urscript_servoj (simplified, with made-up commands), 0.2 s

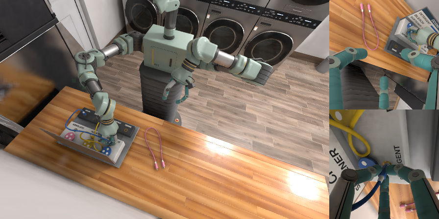R joints 100 21 -101 78 -120 84 80, 656 -95 90, 35 5 -93, -66 72 -21, 9, tips 0 -13 146, 10 6 145, -11 7 146. L joints 128 47 -84 127 -108 99 25, 421 139 318, 52 -24 -82, 70 -42 57, 66, tips 0 41 143, 36 -20 144, -35 -21 143. Torso joints 478. Base. Camera 832 208 866, -52 -11 -85, -32 94 8
right: servoj([1.7468, 0.3661, -1.7616, 1.3581, -2.0902, 1.4713, 1.3962])
right: rq_move(239)
right: set_thumb([0.000, -0.013, 0.146])
right: set_index([0.010, 0.006, 0.145])
right: set_middle([-0.011, 0.007, 0.146])
left: servoj([2.2367, 0.8216, -1.4595, 2.2218, -1.8924, 1.7206, 0.4350])
left: rq_move(136)
left: set_thumb([0.000, 0.041, 0.143])
left: set_index([0.036, -0.020, 0.144])
left: set_middle([-0.035, -0.021, 0.143])
set_torso([0.478])
set_base([0.000, 0.000, 0.0000])

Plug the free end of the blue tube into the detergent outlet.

right: servoj([1.7316, 0.3623, -1.7656, 1.3500, -2.0935, 1.4629, 1.3968])
right: rq_move(175)
right: set_thumb([0.000, 0.023, 0.117])
right: set_index([-0.030, -0.017, 0.101])
right: set_middle([0.030, -0.017, 0.100])
left: servoj([2.2354, 0.8209, -1.4607, 2.2186, -1.8931, 1.7200, 0.4327])
left: set_index([0.036, -0.021, 0.144])
left: set_middle([-0.036, -0.021, 0.144])
